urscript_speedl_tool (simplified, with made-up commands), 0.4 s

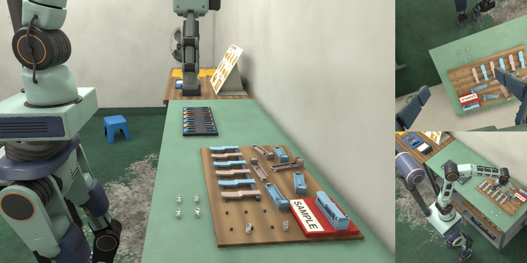R -11 115 552, -1 100 -1, 2 1 100, 138. Base. Camera 435, 0 38 93, 100 0 0

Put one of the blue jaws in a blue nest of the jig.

speedl(in_tool([-0.187, 0.037, 0.162, 0.06, 0.01, 0.66]), a=5)
rq_move(0)
set_base([0.000, 0.000, 0.000])
